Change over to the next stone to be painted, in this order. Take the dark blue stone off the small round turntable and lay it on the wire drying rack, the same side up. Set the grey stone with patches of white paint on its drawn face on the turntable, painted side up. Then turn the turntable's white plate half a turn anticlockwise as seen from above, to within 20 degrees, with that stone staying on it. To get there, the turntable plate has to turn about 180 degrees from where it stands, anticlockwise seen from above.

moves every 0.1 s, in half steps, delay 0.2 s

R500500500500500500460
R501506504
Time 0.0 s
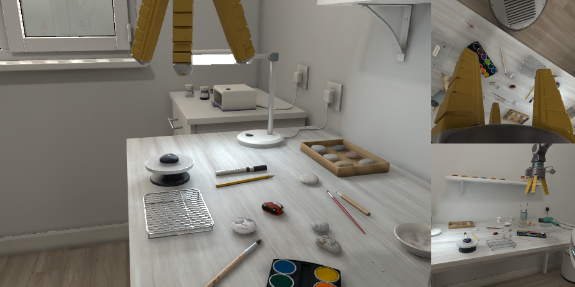C518 R493511352500600500415500552101e436423332

R499516508
R495528524
R492534539
R489536556500498500500
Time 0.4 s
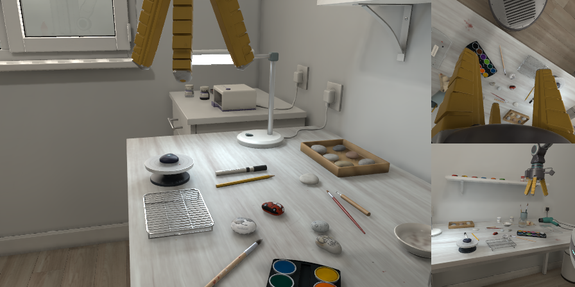C518 R493514353500600500415500552100e436423333

R485536574
R482536586
R480536593
R479536596500498500500
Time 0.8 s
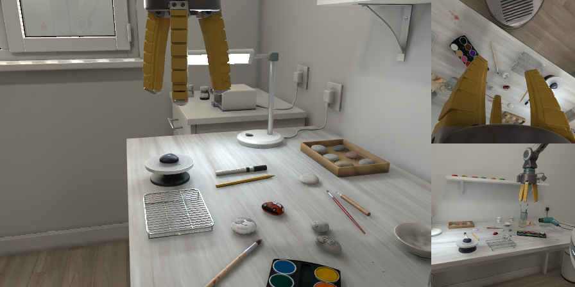C518 R490522366500600500414500552071e439426339

R480536597
R480536597
R480536597502498499500
R479538596
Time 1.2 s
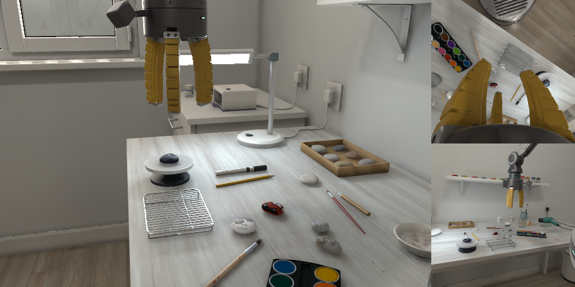C518 R485530387499600499414500551062e442431351

R481538594
R482536596502498499500
R480536597
R479536596
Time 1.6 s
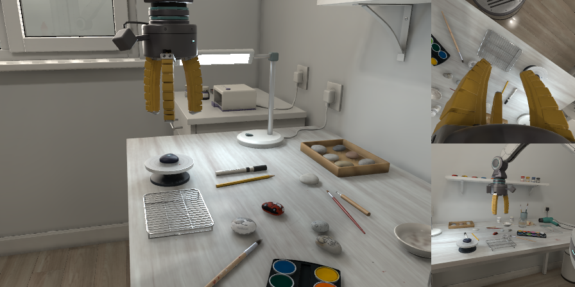C518 R481538408500600500413500550062e443440365

R481536594500498500500
R481536592
R482536586
R485534574
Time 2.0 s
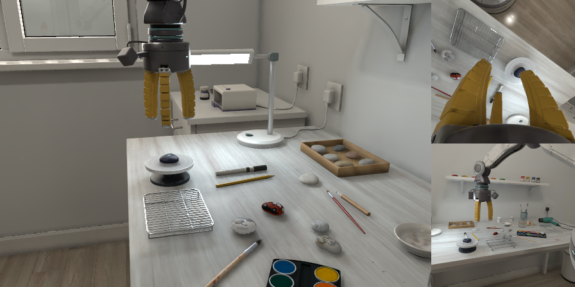C518 R476546430500600499413500549062e443453379

R489532558502498499500
R493526540
R495516524
R497506510
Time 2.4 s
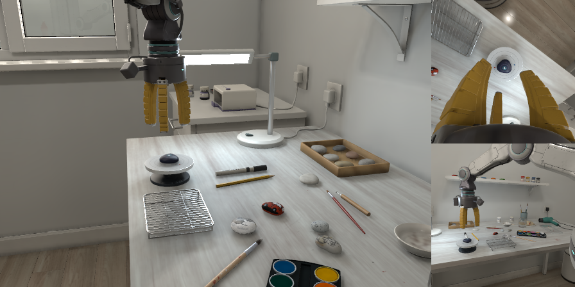C518 R473553444500600499412500548062e442469389

hold
hold
hold
hold
hold
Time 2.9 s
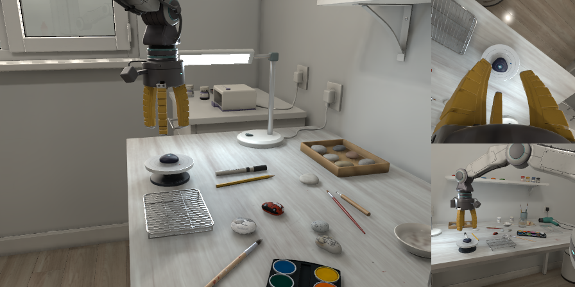C518 R472555447500600500412500548062e441474391

R503498498
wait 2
R500504497
R504524495
R504548492
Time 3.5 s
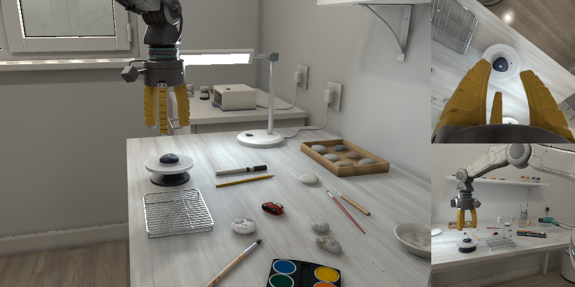C518 R472555447500600500412500548062e442473391

R506566491
R505570494
R504554495
R500532497
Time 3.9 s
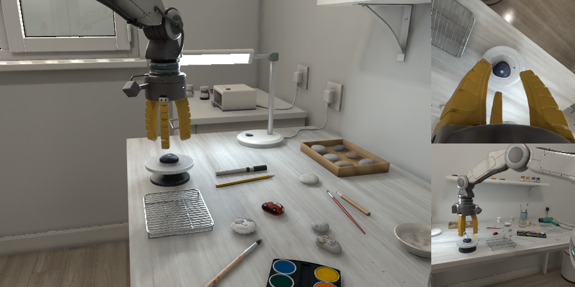C518 R473562446500600500412500548062e443478392

R500514500
hold
hold
R500498497500500500465
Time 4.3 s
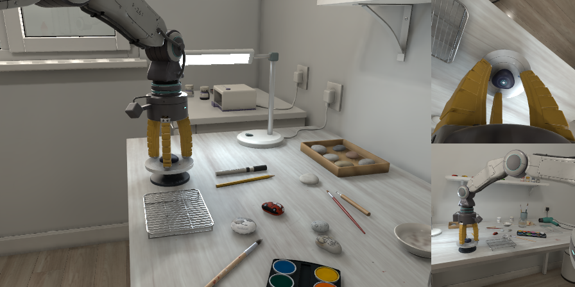C518 R474572445500600500412500548062e444483393

hold
hold
hold
hold
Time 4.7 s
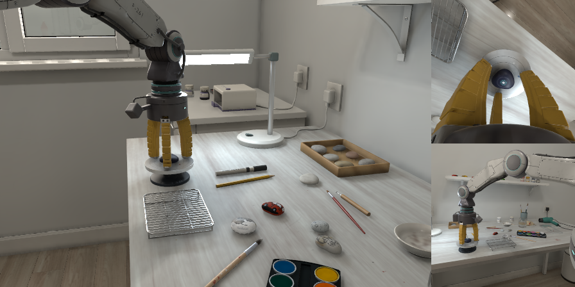C518 R473572445500600500412500548060e444483393

hold
hold
hold
hold
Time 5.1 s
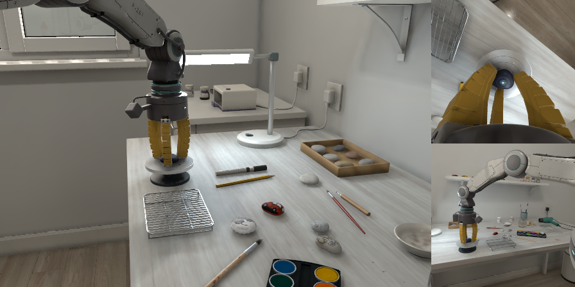C518 R474572445500600500412500548038e444483393

hold
R500492497
R501482494500502500492
R504472485502506499500
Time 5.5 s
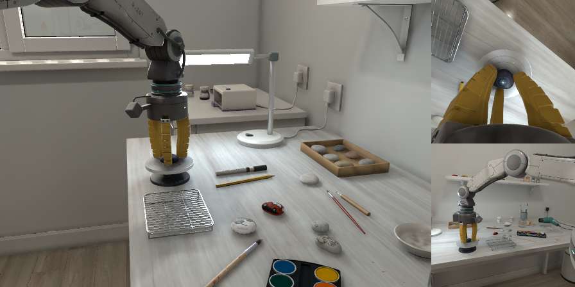C518 R473572445500600500412500548036e444483393

R506470471500512500500
R510474450500518500500
R512480433500522500500
R515488416500526500500
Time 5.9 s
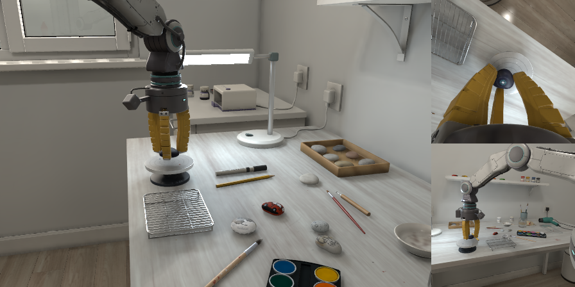C518 R474567442500600500415500552036e444476391

R518494404498526501500
R520500400498526501500
R519506401500526500500
R514518412500526500500
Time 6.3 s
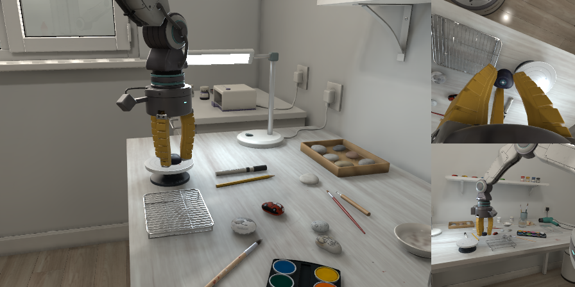C518 R478565422500600500427500568035e447462382

R512526426498524501500
R509534446498520501500
R507540462500516500500
R503538480
